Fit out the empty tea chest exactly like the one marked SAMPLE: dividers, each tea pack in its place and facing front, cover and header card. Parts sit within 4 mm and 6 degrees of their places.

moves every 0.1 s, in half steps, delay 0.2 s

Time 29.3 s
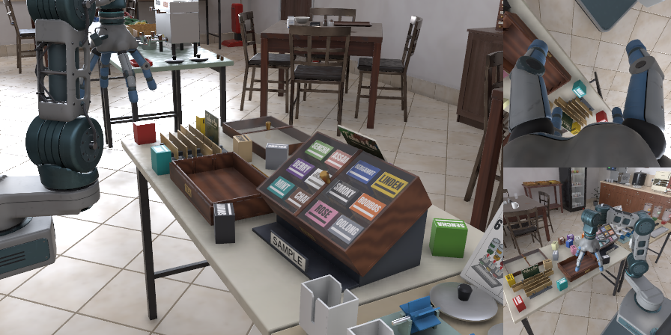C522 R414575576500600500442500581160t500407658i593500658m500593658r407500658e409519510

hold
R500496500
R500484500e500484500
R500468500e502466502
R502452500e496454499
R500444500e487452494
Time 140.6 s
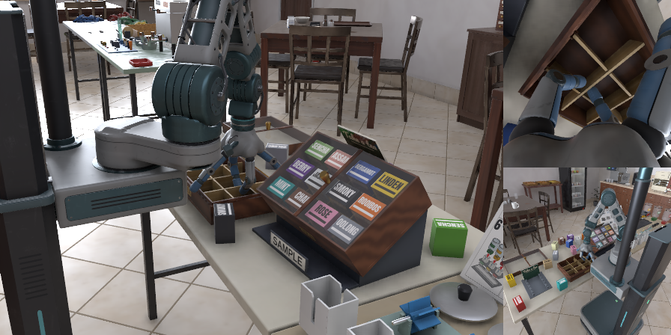C522 R491634562497600503456496590013t500483656i626500636m500515656r374500636e483504530

hold
hold
hold
R500478500t500487500i498500502m500512500r502500502
R500448500t500477500m500522500
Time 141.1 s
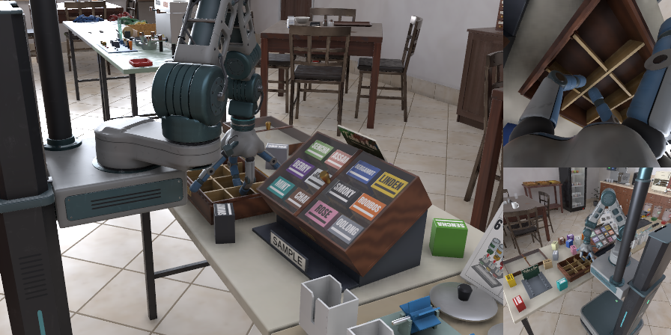C522 R491634562497600503456496590013t500484657i626500636m500516657r374500636e483504530

R500414498t500480500
R501390496500504500500
R508380478496522499500m500505500
R518386452491542496500
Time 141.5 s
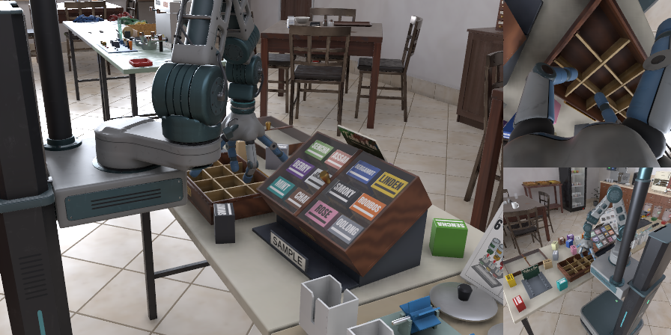C522 R491621562497600504456495590053t500463658i624500638m500535657r376500637e480499522

R527402428488566492500
R534416408488584488500
R537424402487592486500
R536424400488592482500
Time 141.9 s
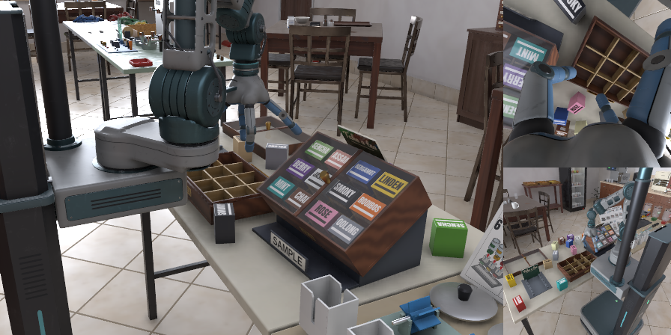C522 R496598550503600499492501600058t500461658i624500638m500538657r376500638e472492499

R536424400490592479500
R536426400494590477500
R535428404496588476500e468504459
R532432411496582476500e477500476
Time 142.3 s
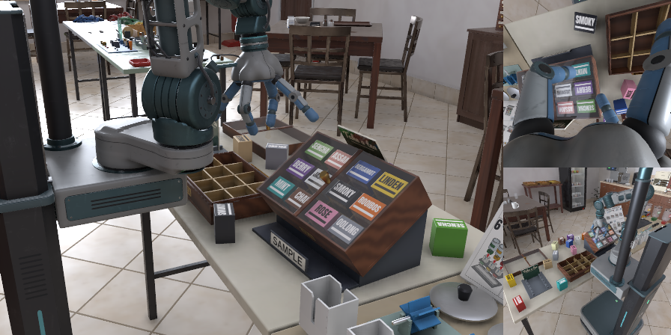C522 R505581529512599489557503582058t500461658i624500638m500538657r376500638e463492481

R524448430496564478500
R516466454497544484500
R510484476497522493500
R502496491497508496500
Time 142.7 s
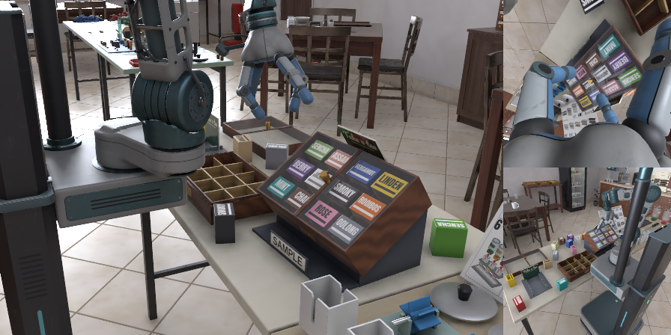C522 R511569513518597481589492546058t500461658i624500638m500538657r376500638e457493474

hold
R500500500
R502500502
R513500518500498502500
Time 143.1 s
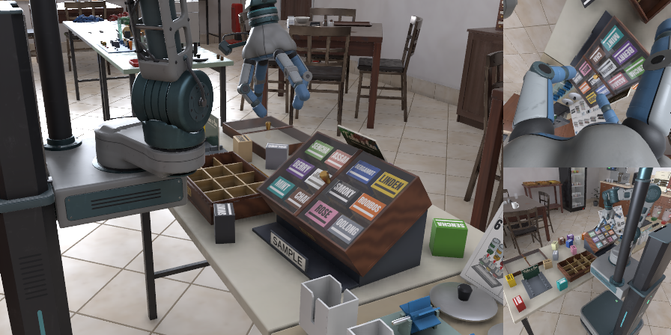C522 R512567510520596479592489537058t500461658i624500638m500538657r376500638e457493474

R527500538
R547500565503498504500
R563502586505496505500
R571508597505496505500
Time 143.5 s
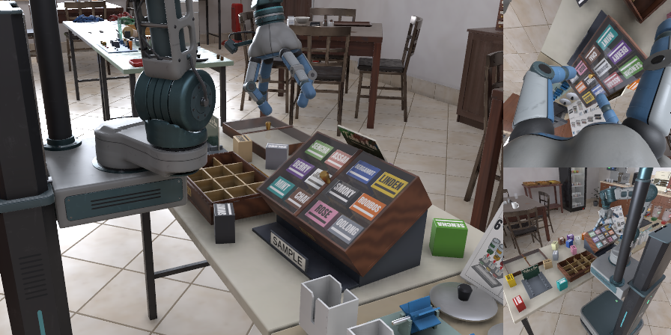C522 R516567516519596479592490537058t500461658i624500638m500538657r376500638e459492478

R574514600507496505500
R574524602507496505500
R574532600507494505500
R571540599507494505500
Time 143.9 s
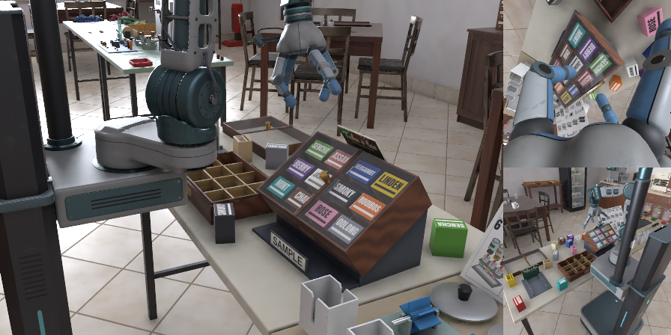C522 R528569534515597482592493539058t500461658i624500638m500538657r376500638e472492497

R569548597509494504500
R566556593509496502500e566544569
R565562590509496502500
R565566588509494504500
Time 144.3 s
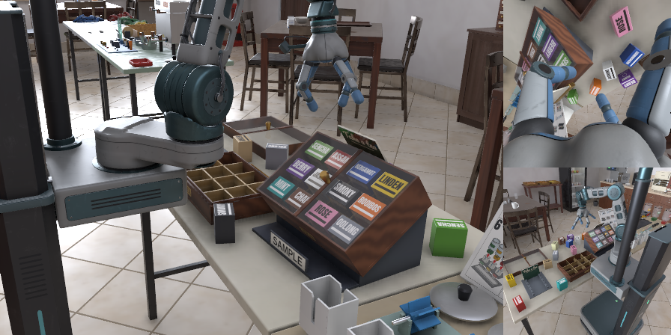C522 R545579558509599487591497542058t500461658i624500638m500538657r376500638e487497517

R565570590509494504500
R563572588509496502500
R563570586509496502500
R563568588509496504500
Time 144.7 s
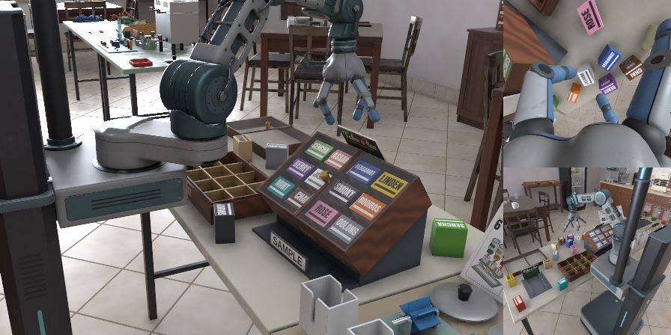C522 R558593578505600492589499545058t500461658i624500638m500538657r376500638e502509533

R563570588509496504500
R560568584507496503500
R557562577507496503500
R544548561506496501500
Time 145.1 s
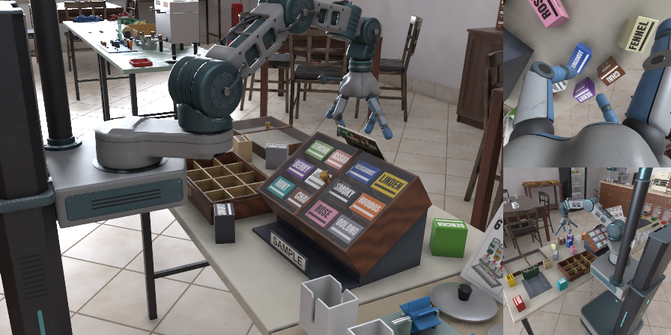C522 R571608597501600496588501547058t500461658i624500638m500538657r376500638e516525550

R530532539506498499500
R516514519
hold
hold
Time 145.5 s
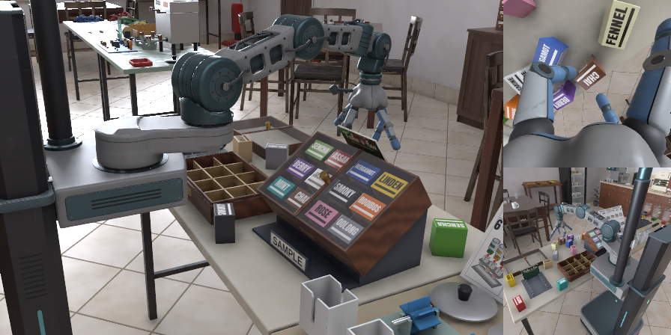C522 R578617608499600499587501549058t500461658i624500638m500538657r376500638e524540562

R500498500
R500502500
R500514500
R500528500
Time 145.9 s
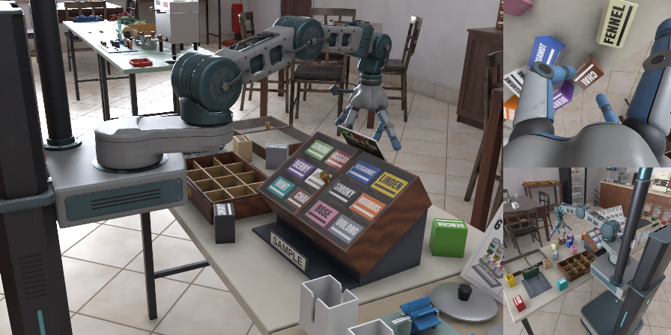C522 R579617609500600500587500549058t500461658i624500638m500538657r376500638e524541563

R500538500500502500500e502520500
R500542502e502526500
R500536500
R498528500
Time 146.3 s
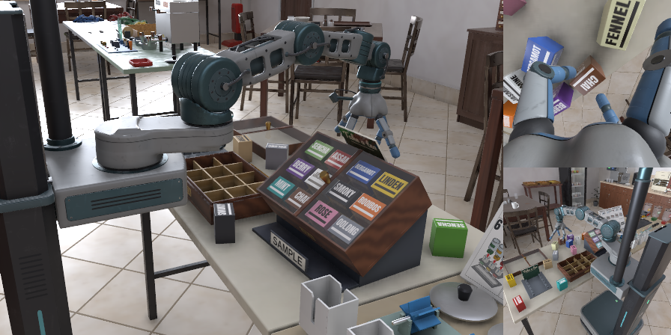C522 R579624609500600500588500548058t500461658i624500638m500538657r376500638e524544563

R498516500
R500506500
hold
hold
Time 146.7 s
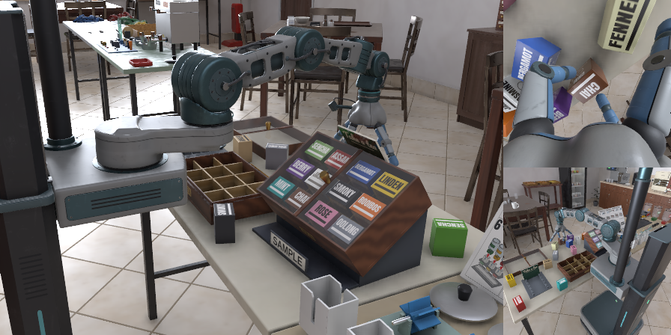C522 R579629609500600500588500548058t500461658i624500638m500538657r376500638e525547563

Rt500510500i502500498m500495501r498500498
hold
Rm500494501
Rm500493500
hold
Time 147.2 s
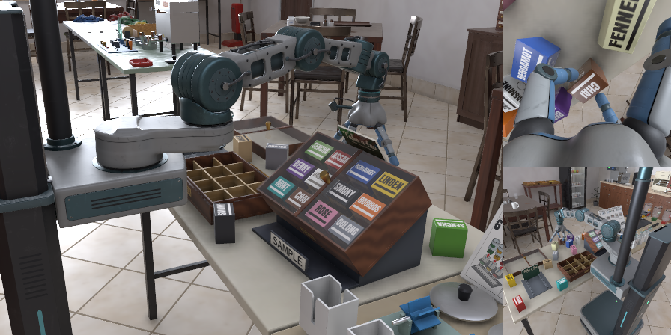C522 R579629609500600500588500548048t500469658i625500637m500535658r375500636e525547563

Rt500501500m500494499
Rt500502500m500493498
Rt500503499m500491497
Rt500505498m500491496
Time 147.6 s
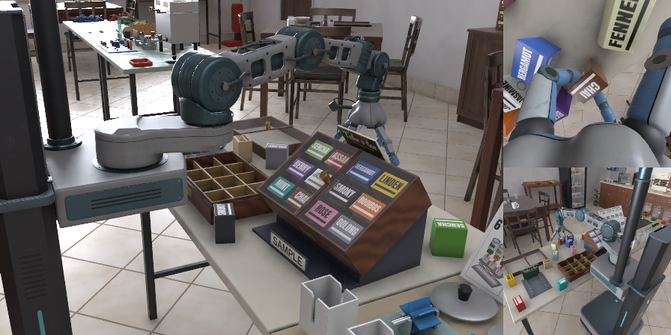C522 R579629609500600500588500548041t500470658i626500636m500531658r374500636e525547563

Rt500506498m500491496
Rt500507497
hold
R500496500
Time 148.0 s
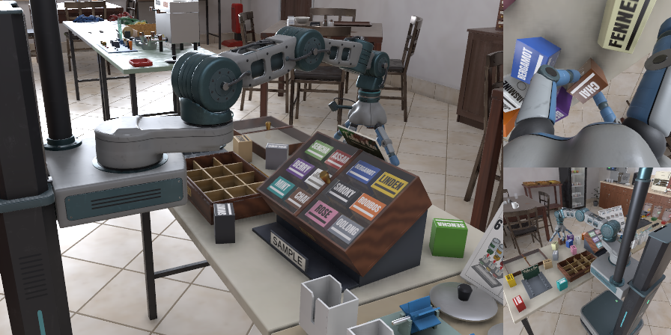C522 R579629609500600500588500548039t500470658i626500636m500529657r374500636e525547563

R500476500
R500450500
R496416499
R483396497
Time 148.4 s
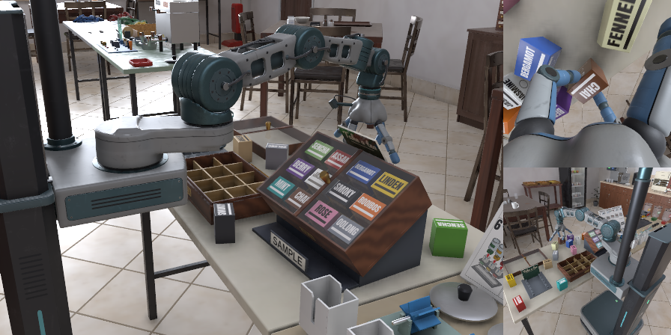C522 R579626609500600500588500548039t500471657i626500636m500530658r374500636e525546563

R445416488e464426462
R404452477500502500500e444420441
R378480470
R371492471
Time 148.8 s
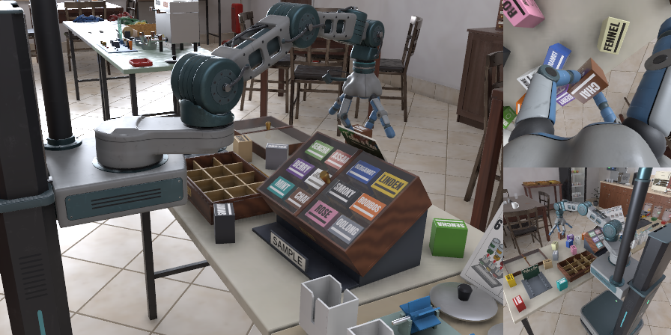C522 R571608607501600500588499548039t500472657i626500636m500530658r374500636e521533559

R367500472
R366500470499502504500
R368500470
R368500470
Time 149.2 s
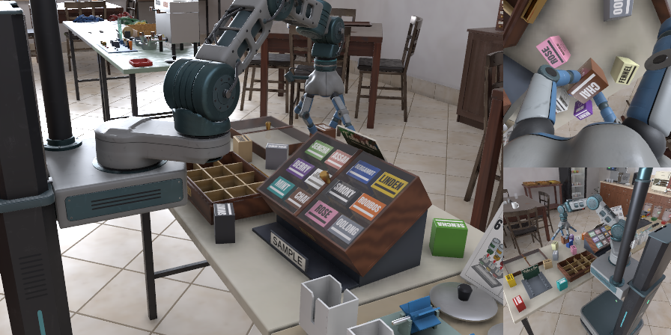C522 R543606600501600500588499547039t500472657i626500636m500530658r374500636e505517546

R366500470500502502500e433464456
R366500470e433468456
R368500470e438472463
R369500472
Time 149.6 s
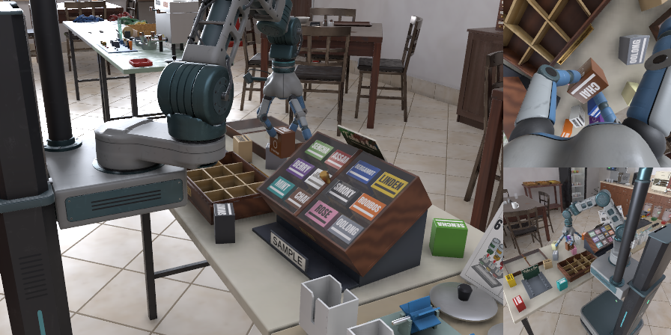C522 R515606593501600501589499546039t500472657i626500636m500530658r374500636e490507536

R367502472498502502500
R369500472
R373498471
R379500474
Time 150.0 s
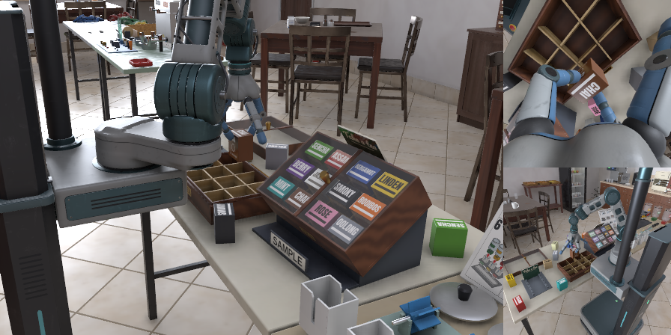C522 R487606586501600501589499545039t500472657i626500636m500530658r374500636e477501528

R405500479498500502500e480486491
R436500485e494488499
R468500494e498494502
hold
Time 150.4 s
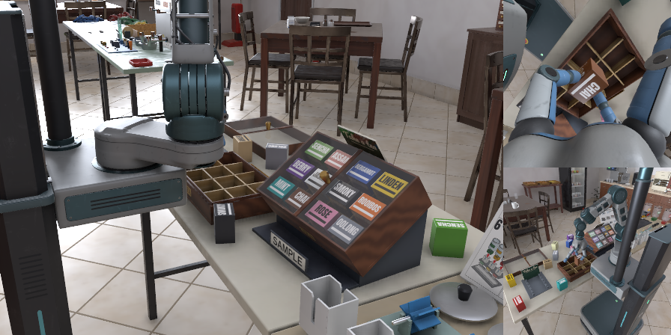C522 R464606580501600500590499545039t500472657i626500636m500530658r374500636e469497523

hold
hold
hold
hold
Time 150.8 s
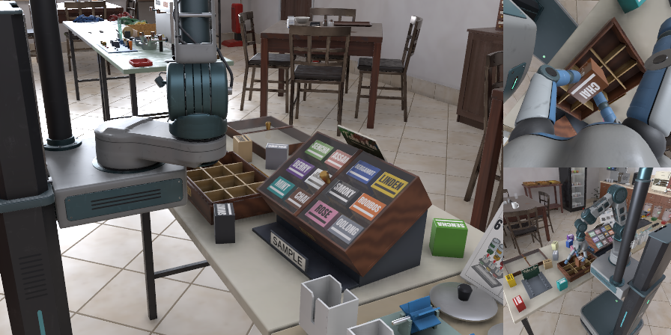C522 R462606580500600500590500545039t500472657i626500636m500530658r374500636e469496523

R498518500500502500500
R496540501e502506532
R496558501
R500564502
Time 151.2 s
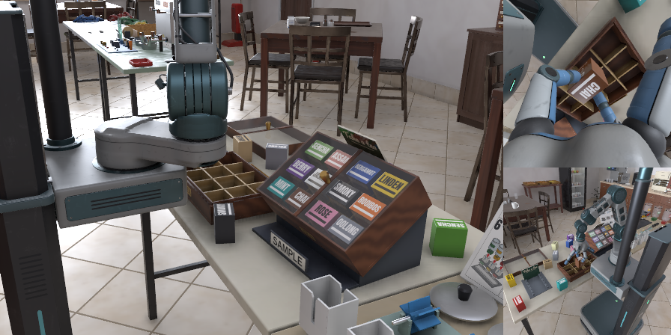C522 R462609579500600500590500544039t500472657i626500636m500530658r374500636e469497524

R500562498
R500554498
R500540500
R500524500
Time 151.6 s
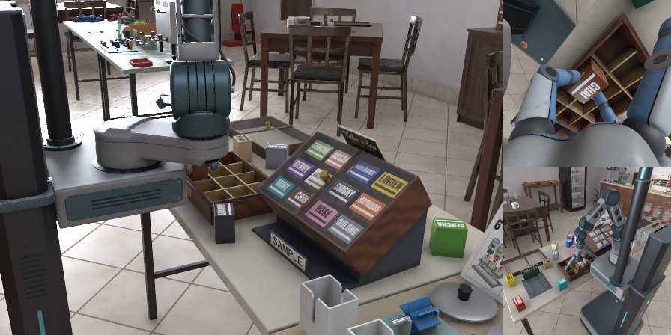C522 R461622580500600500590500544039t500472657i626500636m500530658r374500636e468500534

R500510500
hold
hold
Rt500492500m500506499
